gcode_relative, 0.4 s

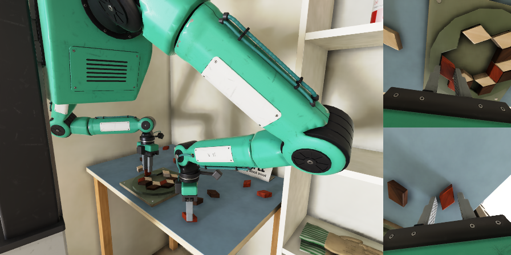R 286 -112 28, 0 0 -100, -60 -80 0, 42. L 309 240 60, -6 -4 -100, 14 -99 3, 28. Camera -94 -607 452, 60 77 -21, 79 -62 0

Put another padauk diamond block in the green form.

T2 G91 G1 X-0.3 Y0.2 Z-17.9 A0.0 B0.0 C0.0 S0.1
